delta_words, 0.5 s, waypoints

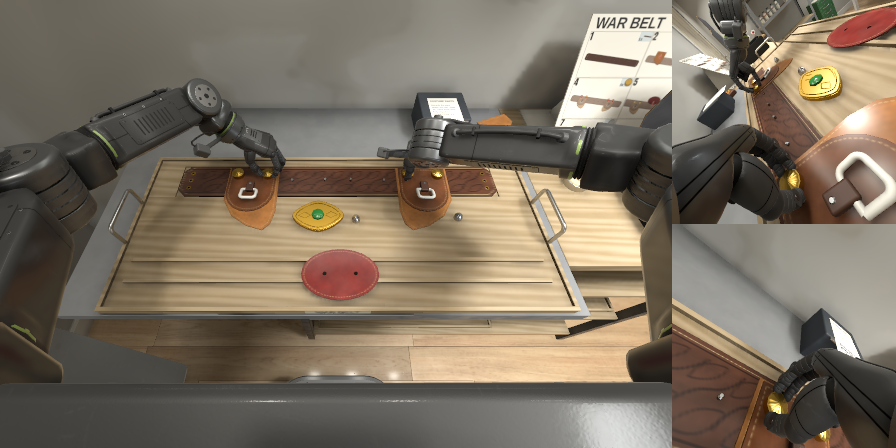R 170 521 468, 0 100 0, 23 1 97, 20, tips 14 24 104, 20 55 105, 5 56 105, -9 35 47, -18 35 43. L -160 522 468, 0 100 -1, -100 0 -3, 20, tips 15 -23 104, 20 -54 105, 5 -56 105, -9 -36 47, -18 -35 42. Base. Head 0 58. Camera 552, 0 85 53, 100 0 0

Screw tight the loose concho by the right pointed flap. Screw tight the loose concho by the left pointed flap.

R right 2 up 4 tipnear 2 cw 2 open 4t500497500i500502500m500502500r501499500l501499500 L up 4 tipaway 3 cw 2 open 5t500503500i500497500m500497500r500500500l500500500 B500500499
